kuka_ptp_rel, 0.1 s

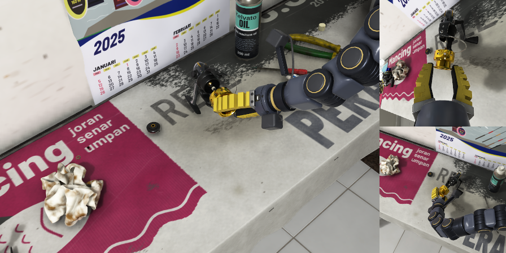R joints -28 28 -6 11 -58 24 -5, 543 160 70, 48 -66 -57, -79 -4 -62, 36. Camera 785 619 564, -23 -66 -72, -92 39 -6

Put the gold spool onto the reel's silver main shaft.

PTP_REL {A1 0.03, A2 -0.11, A3 -0.02, A4 0.18, A5 -0.06, A6 -0.09, A7 0.36}
GRIP(30.5)
